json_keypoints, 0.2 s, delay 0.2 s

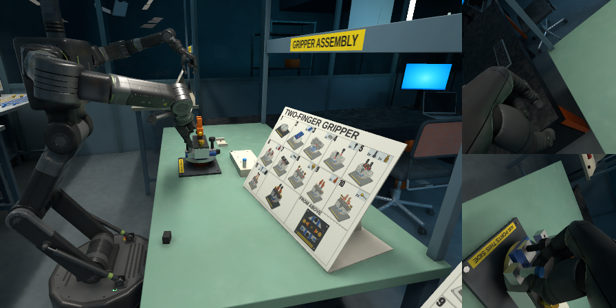R 457 -270 118, 34 12 -93, -25 97 3, 1, tips 16 36 124, 16 59 125, 7 45 63, -10 43 55, -22 42 50. L 510 424 327, 0 1 -100, -100 0 0, 17, tips 15 -24 124, 16 -69 126, 7 -43 74, -10 -40 66, -21 -39 60. Base. Camera 422 -1213 429, 19 92 -35, 98 -20 0
{"right": {"points": [416.1, -284.7, 229.9, 460.0, -280.4, 117.7, 454.7, -259.7, 118.5], "thumb": [15.6, 35.9, 123.8], "index": [15.6, 59.4, 125.2], "middle": [6.6, 45.2, 62.8], "ring": [-10.0, 43.2, 55.5], "little": [-21.9, 41.7, 50.5]}, "left": {"points": [509.2, 423.7, 446.5, 491.3, 424.5, 326.4, 528.1, 424.5, 326.6], "thumb": [15.4, -24.2, 124.4], "index": [15.6, -69.0, 125.8], "middle": [6.7, -43.0, 73.6], "ring": [-10.1, -40.2, 65.8], "little": [-21.0, -38.7, 59.8]}, "base": [0.0, 0.0, 0.000]}

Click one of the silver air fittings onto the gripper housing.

{"right": {"points": [416.6, -284.3, 222.4, 460.1, -280.4, 110.1, 455.1, -261.0, 110.7], "thumb": [17.0, 48.8, 119.1], "index": [17.5, 46.2, 120.7], "middle": [6.6, 45.2, 62.7], "ring": [-10.1, 43.5, 55.4], "little": [-21.5, 41.7, 50.4]}, "left": {"points": [509.2, 424.1, 446.4, 491.4, 424.7, 326.3, 528.0, 424.8, 326.5], "thumb": [15.5, -23.8, 124.3], "index": [15.5, -68.9, 125.8], "middle": [6.6, -42.9, 73.1], "ring": [-10.1, -40.4, 64.9], "little": [-20.7, -38.6, 59.8]}, "base": [0.0, -0.1, 0.000]}
